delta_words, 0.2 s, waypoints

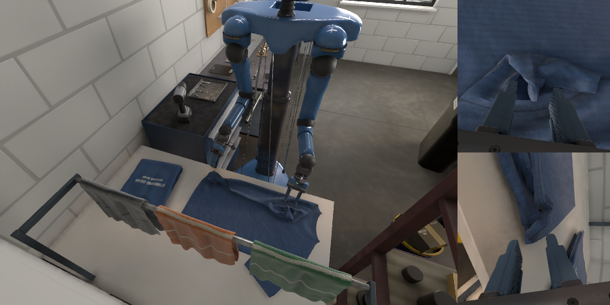R -109 1030 846, -31 50 -81, -18 -87 -47, 32. L 297 1020 592, -33 77 -55, -86 0 51, 42. Base. Camera 1902, -1 74 68, 100 2 0

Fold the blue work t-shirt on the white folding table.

R left 1 down 5 near 4 open 3 L left 1 down 6 near 1 close 3 B500500500
